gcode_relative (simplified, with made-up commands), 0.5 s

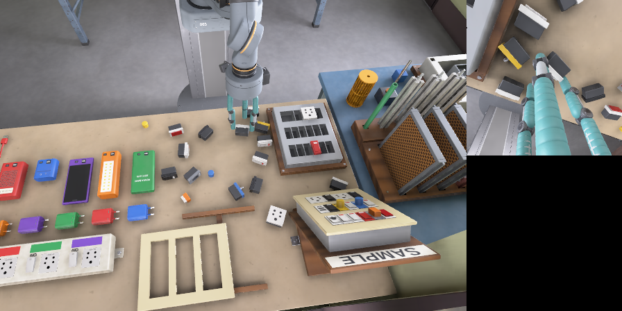R 549 67 35, 11 1 -99, 95 -28 11, 52. Base. Camera 1080 -36 773, -49 7 -87, 13 99 1

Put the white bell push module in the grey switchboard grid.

G91 G1 X47.5 Y51.5 Z33.6 A28.8 B15.9 C-22.5 S43.0
